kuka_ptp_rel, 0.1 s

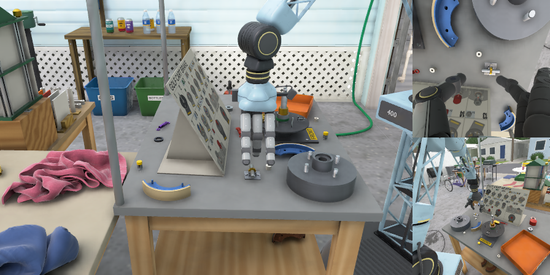R joints 19 27 14 110 -9 45 -63, 658 -79 94, -1 0 -100, 44 90 -1, 67, tips 0 -46 176, 30 120 161, 0 44 178, -30 122 159. Torso joints 449. Base. Camera 1135 708 555, -35 -83 -44, -92 39 -1

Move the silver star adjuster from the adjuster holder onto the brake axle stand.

PTP_REL {A1 -0.95, A2 0.91, A3 -0.32, A4 -0.18, A5 -0.62, A6 -0.99, A7 1.16}
GRIP(67.2)
SET_index({index_x 0.0, index_y -1.0, index_z 0.8})
